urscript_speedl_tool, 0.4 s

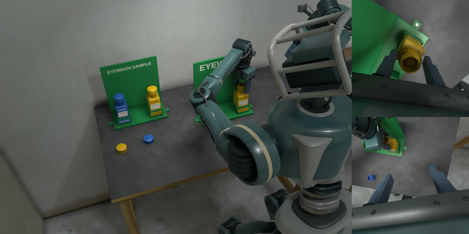R 417 647 1084, -26 91 33, 78 0 62, 73. L 243 860 1149, 8 100 5, 59 -1 -81, 53. Base. Camera 997, -4 66 75, 100 6 0

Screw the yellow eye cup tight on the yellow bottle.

speedl(in_tool([0.000, 0.000, 0.000, 0.00, 0.00, 0.00]), a=5) # right
rq_move(87) # right
speedl(in_tool([0.000, -0.002, -0.001, -0.05, -0.20, 0.94]), a=5) # left
rq_move(170) # left
set_base([0.000, 0.000, 0.000])
